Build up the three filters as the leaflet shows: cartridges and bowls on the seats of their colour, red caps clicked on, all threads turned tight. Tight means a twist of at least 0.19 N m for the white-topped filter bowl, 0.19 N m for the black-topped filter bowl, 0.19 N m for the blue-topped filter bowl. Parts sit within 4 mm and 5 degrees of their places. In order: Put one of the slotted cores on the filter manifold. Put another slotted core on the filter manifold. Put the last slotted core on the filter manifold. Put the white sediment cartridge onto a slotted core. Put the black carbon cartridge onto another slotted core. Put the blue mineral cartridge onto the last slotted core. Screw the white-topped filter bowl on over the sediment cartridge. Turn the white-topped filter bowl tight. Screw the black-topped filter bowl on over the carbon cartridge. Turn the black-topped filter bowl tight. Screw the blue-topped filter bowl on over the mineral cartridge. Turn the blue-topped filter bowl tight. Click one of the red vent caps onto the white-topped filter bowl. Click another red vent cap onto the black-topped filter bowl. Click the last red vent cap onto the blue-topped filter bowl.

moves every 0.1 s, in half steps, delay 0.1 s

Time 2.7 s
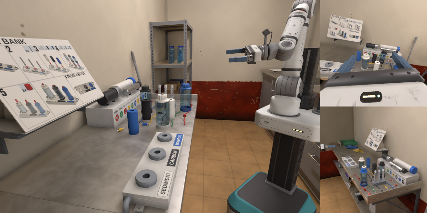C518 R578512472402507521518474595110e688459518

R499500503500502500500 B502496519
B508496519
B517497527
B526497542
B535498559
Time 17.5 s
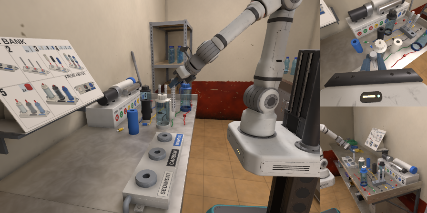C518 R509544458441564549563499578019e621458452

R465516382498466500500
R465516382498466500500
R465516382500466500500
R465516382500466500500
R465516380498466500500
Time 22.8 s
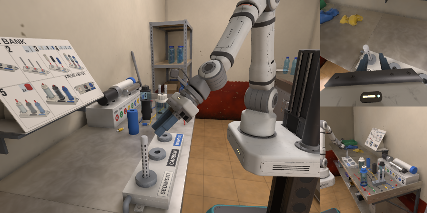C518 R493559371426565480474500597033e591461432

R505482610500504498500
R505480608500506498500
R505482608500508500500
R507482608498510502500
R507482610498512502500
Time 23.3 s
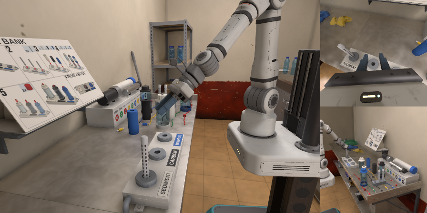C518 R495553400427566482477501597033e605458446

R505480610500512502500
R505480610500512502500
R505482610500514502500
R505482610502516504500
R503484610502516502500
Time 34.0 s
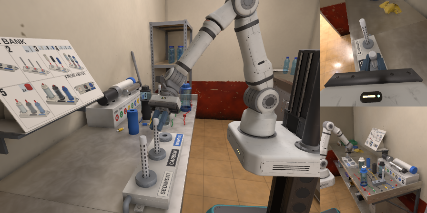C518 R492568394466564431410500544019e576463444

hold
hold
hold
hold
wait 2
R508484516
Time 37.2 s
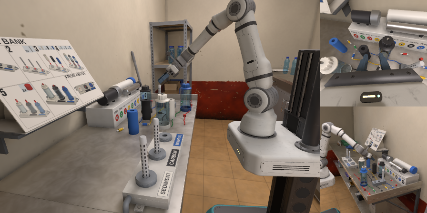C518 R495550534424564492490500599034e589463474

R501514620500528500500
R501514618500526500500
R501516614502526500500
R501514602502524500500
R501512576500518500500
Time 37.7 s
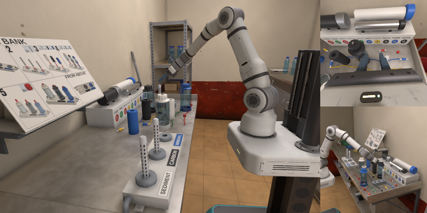C518 R495554565424565510514500599034e583470489

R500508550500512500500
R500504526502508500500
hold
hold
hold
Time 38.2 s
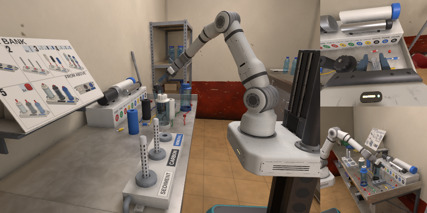C518 R495556574425565517522500598034e581474495

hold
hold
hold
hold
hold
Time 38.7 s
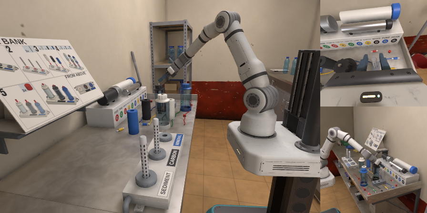C518 R495556574425565517522500598034e581473494

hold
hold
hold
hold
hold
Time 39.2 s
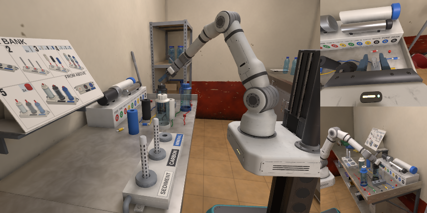C518 R495556574425565517522500598034e581473494

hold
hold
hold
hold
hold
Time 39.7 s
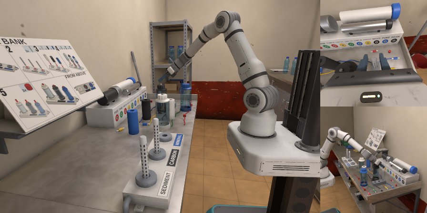C518 R495556574425565517522500598034e581473494

hold
R496522500
R494546502
R490566502
R490568502
R492556502
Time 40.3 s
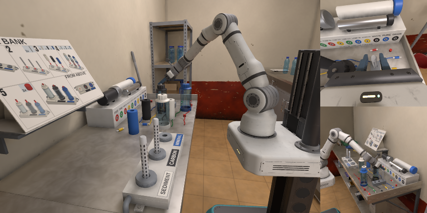C518 R494564574425564517521500598034e579476498

R494538502
R498520500
hold
hold
R500498500500500500467
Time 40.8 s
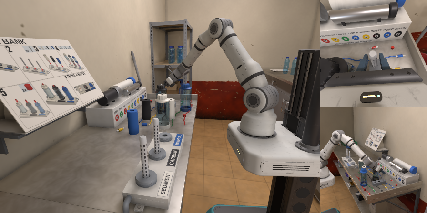C518 R492573575425564517522500598034e576480502

hold
hold
hold
hold
hold
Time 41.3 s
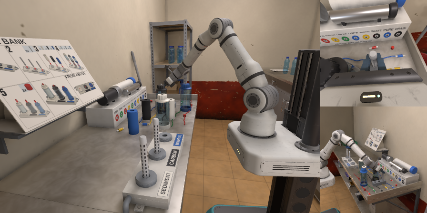C518 R492573575425564517522500598019e576480502

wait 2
R500478500
R500454500
R500430498
R492418494500498500500
R468422476500490500500
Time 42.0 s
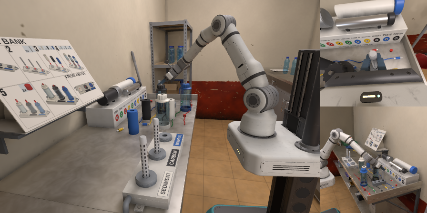C518 R492562575425564517521500598019e578477498

R442434454500482500500
R428444439500478502500
R427450429498476502500
R437454420500474500500
R443456412500474500500
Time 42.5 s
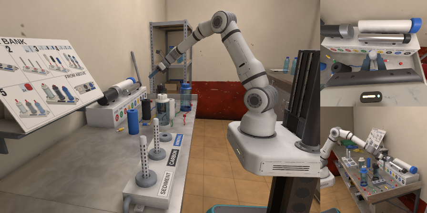C518 R477546560424565503504500600019e576474491

R453458404500472502500
R465462398500472502500
R477470394498472500500
R487476390498474500500
R499482388500474500500
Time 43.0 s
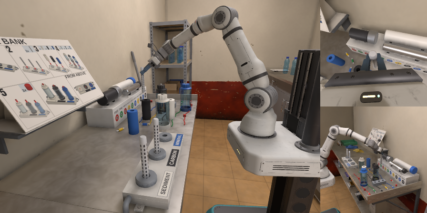C518 R467537534425564484479500598019e574470483

R509484388500476500500
R515488388500476500500
R519494388500476500500
R523500390498476500500
R527502390498476500500
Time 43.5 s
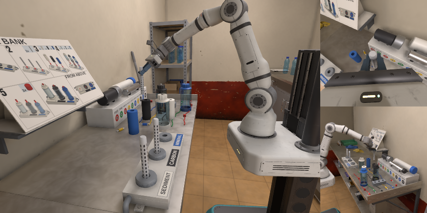C518 R470534504430564469459499591019e580465471

R529508390500476500500
R531512392500476500500
R533518394500476498500
R535522396500474498500
R537528396500474500500
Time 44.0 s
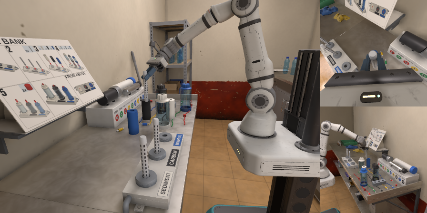C518 R478537475439565454440500580019e587461461

R539530400498476500500
R543536402498476500500
R543540404500476500500
R543544406500476500500
R545544410500478498500
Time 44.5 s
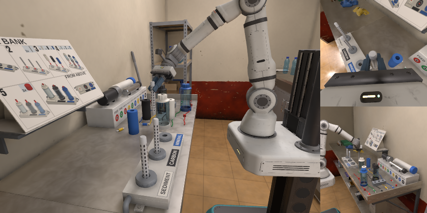C518 R488545451449564443425500566019e592460455

R543542416500478498500
R539538422500480500500
R530530442500484500500
R520520464500490500500
R510510484
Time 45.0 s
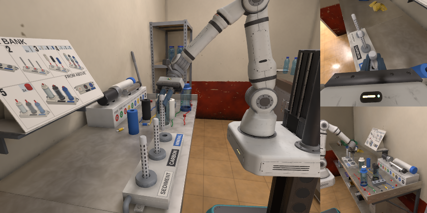C518 R498556428461565434414500551019e592459452

R504502494
hold
hold
hold
R500510502
R504522502
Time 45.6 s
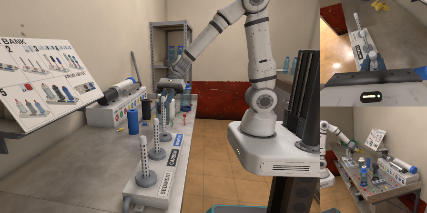C518 R499557427462564434413500550019e592459452

R504528502
R502528500
R500528500
R500530500
R500528500
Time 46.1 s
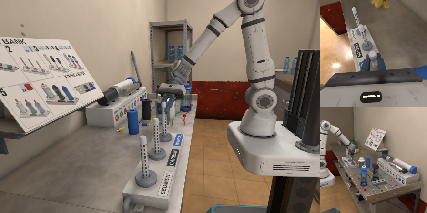C518 R500563427461564434413500550019e587460453

R500522500
R500512500
R502504500
hold
hold
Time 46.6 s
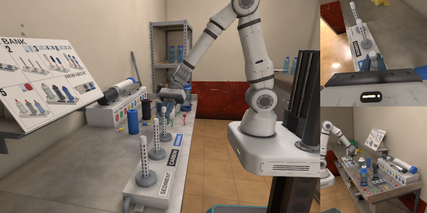C518 R500568427461564434413500550019e583461454

R500502500500500498515
hold
hold
hold
hold
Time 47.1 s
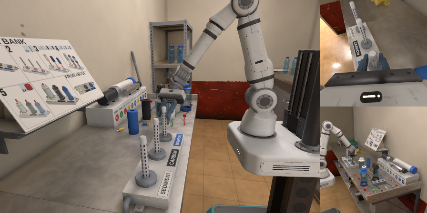C518 R500569427462564434413500550034e583461454

hold
hold
hold
hold
hold
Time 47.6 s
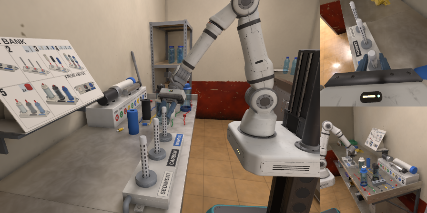C518 R500569427462564434413500550034e583461454

hold
hold
hold
hold
hold
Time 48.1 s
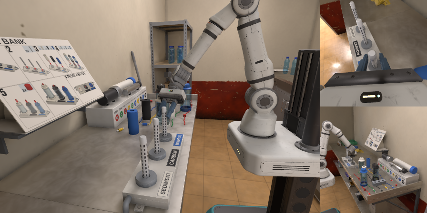C518 R500569427462564434413500550034e583461454

hold
R502498502
R508486514
R516470530500500500504
R520454552500506500500
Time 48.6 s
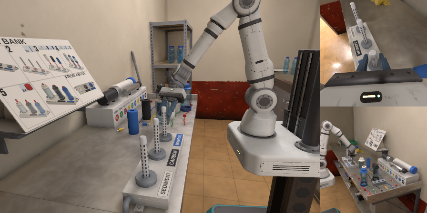C518 R501567429462564434413500550034e584461454

R520446568502514500515
R517446584504524498500
R513450596504532498513
R509456604504536496500
R509464606504538496510
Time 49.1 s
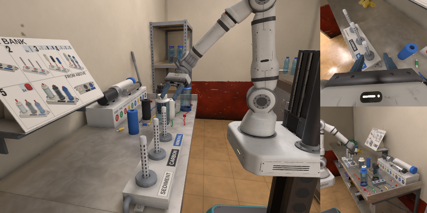C518 R506553450451566444425500566058e600458453

R509476608504538496500
R509486610504538496507
R511498614502538496500
R511506616502538496503
R511516616504538496500
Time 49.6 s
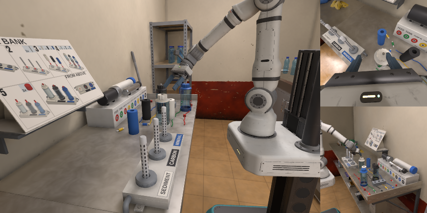C518 R509549480437569465451501587077e606458451

R511524614504538494500
R513526608502536494500
R513526596502534496500
R509522572502526496500
R504518548502518498500
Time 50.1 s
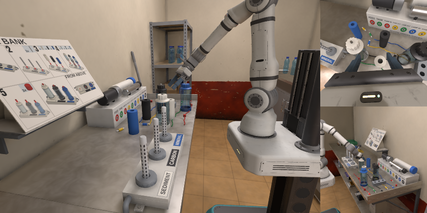C518 R512555507432572487481500598077e602458457

R502510526
hold
hold
hold
hold
